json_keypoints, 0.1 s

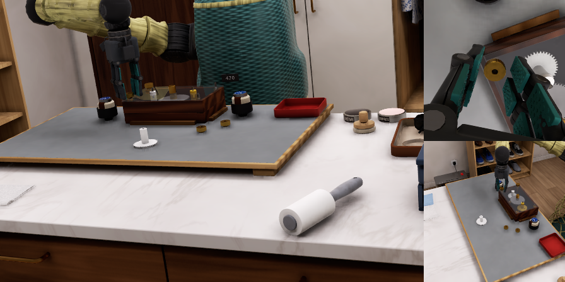R 732 -157 123, 0 -1 -100, -70 71 -1, 36. Camera 2530 615 540, -91 -28 -29, -25 96 -13
{"arm": {"points": [732.0, -156.2, 243.2, 751.9, -177.1, 123.3, 712.3, -136.9, 123.0]}}

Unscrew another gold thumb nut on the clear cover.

{"arm": {"points": [731.5, -157.5, 243.9, 751.7, -177.9, 124.0, 712.9, -137.1, 123.8]}}
